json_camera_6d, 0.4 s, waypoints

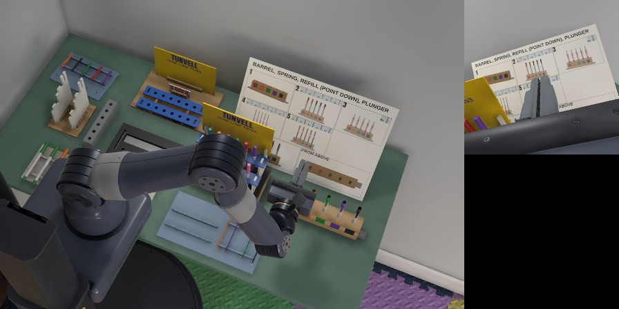R 180 29 1669, 38 -79 49, 92 35 -16, 1. Base. Camera 1689, 4 -51 -86
{"arm": {"position": [0.180, 0.029, 1.669], "rotation": [0.044, -0.510, -0.859, 0.924, 0.348, -0.160], "gripper": 0.001}, "base": [0.000, 0.000, 0.000]}

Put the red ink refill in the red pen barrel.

{"arm": {"position": [0.178, 0.058, 1.717], "rotation": [0.043, -0.510, -0.859, 0.924, 0.348, -0.160], "gripper": 0.000}, "base": [0.000, 0.000, 0.000]}
